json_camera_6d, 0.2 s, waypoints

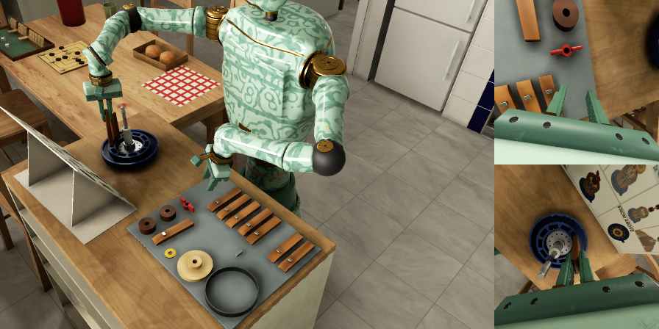R -464 -161 1442, -7 80 60, -91 19 -36, 11. L -122 54 1372, -34 62 71, -31 -79 53, 37. Base. Camera 1033, 4 -75 -66
{"right": {"position": [-0.464, -0.161, 1.442], "rotation": [0.408, 0.566, -0.716, -0.911, 0.195, -0.365], "gripper": 0.011}, "left": {"position": [-0.122, 0.054, 1.372], "rotation": [-0.887, 0.042, -0.460, -0.314, -0.786, 0.533], "gripper": 0.037}, "base": [0.000, 0.000, 0.000]}

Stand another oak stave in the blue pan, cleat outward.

{"right": {"position": [-0.482, -0.167, 1.448], "rotation": [0.258, 0.623, -0.738, -0.964, 0.119, -0.237], "gripper": 0.000}, "left": {"position": [-0.107, 0.063, 1.374], "rotation": [-0.855, 0.178, -0.487, -0.453, -0.713, 0.535], "gripper": 0.037}, "base": [0.000, -0.001, 0.000]}
